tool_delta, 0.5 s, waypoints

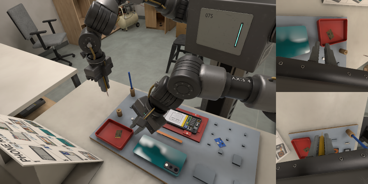R -182 414 526, 0 100 0, 46 0 89, 14. L -58 473 350, -55 83 7, -54 -42 73, 15. Camera 552, -7 65 76, 99 10 0

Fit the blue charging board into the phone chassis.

R500500500500500500487 L453435450528492392500
